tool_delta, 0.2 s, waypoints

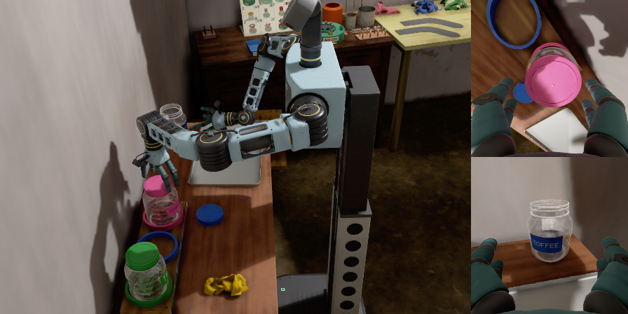R -231 1174 1890, -96 18 23, 24 1 97, 112, tips 19 -81 121, 19 81 121, -19 81 122, -19 -81 122. L -315 1073 1377, 0 100 0, -75 0 66, 108, tips 18 62 131, 19 -62 131, -19 -62 131, -19 62 131. Base. Camera 1272, -3 59 81, 100 6 0

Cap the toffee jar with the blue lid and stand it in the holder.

R500500499t500499500i500500500m500500500r500500500 L467470490500500464501t500500500i500500500m500500500r500500500 B500500500
